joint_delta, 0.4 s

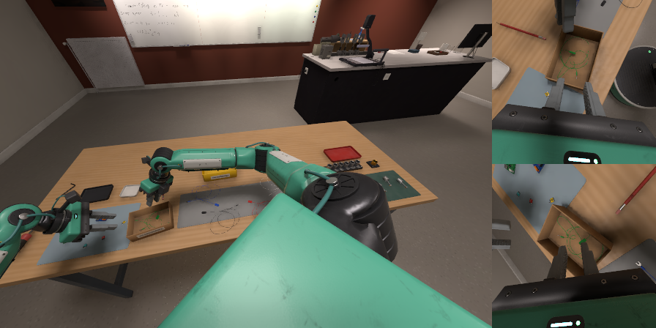R joints 54 34 -62 95 -109 69 36, 633 -86 110, 16 46 -87, 28 -87 -40, 24. L joints 58 28 -61 83 -92 76 -67, 638 52 135, -8 -57 -82, -94 31 -13, 33. Torso joints 743. Camera 111 -61 687, 47 -53 -71, -75 -66 0

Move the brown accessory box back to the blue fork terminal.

R508511486507492472350502 L497524526514504511553504
